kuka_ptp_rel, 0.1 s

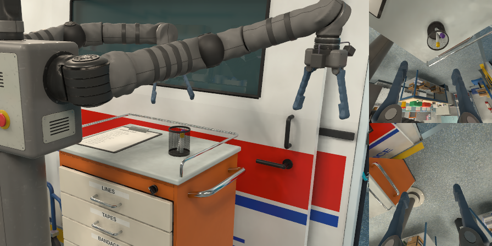R joints 99 21 71 64 36 138 61, 412 -716 1134, 0 0 -100, -35 -94 0, 124. L joints 105 -10 -102 47 -73 102 -124, 515 -194 1096, -34 -35 -87, 57 -81 10, 124. Camera -664 -887 1351, 85 46 -25, 48 -88 2

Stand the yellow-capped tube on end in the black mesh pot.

END
